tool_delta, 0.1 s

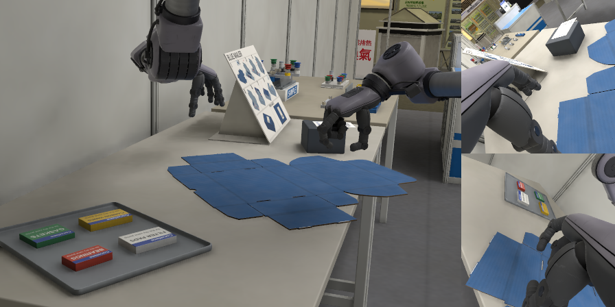R 232 293 1238, -15 99 -5, -94 -16 -29, 28, tips 15 17 108, 24 76 109, 5 44 74, -11 40 66, -27 37 60. L -55 273 1607, 10 99 12, -61 16 -78, 95, tips 15 9 124, 25 -101 126, 5 -102 125, -16 -102 122, -39 -99 104. Base. Camera 1242, 1 24 97, 100 -3 0

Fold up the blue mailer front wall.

R498501545500500500499t500500500i500500500m500500499r500500499l500500500 L493513542500500500499t500500500i500499500r500500500l500500500 B500500500
